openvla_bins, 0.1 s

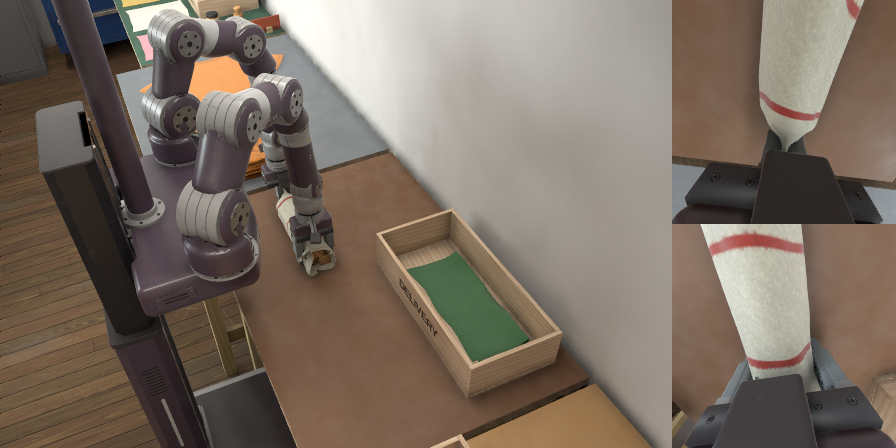R -53 75 1591, 7 74 67, 93 -29 23, 69. L -142 -66 1756, 7 75 66, -93 29 -23, 9. Base. Camera 1923, -6 -75 -66

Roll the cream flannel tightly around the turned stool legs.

128 127 127 128 128 128 183 128 126 125 128 128 128 17 128 128 128
